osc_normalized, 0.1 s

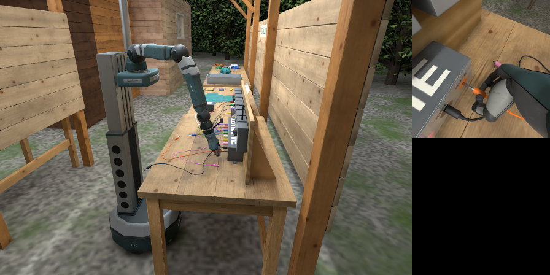R 592 -246 873, 39 44 -81, 3 -88 -47, 2, tips 18 34 106, 18 58 108, 6 45 63. Base. Camera 622 -1512 1509, -8 92 -39, 100 9 1

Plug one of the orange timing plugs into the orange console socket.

[0.004, -0.005, 0.003, 0.000, 0.000, 0.000, 1.00, 0.000, 0.000, 0.000, 0.000, 0.000, 0.000, 0.000, 0.000, 0.000, 0.000, 0.000, 0.000]
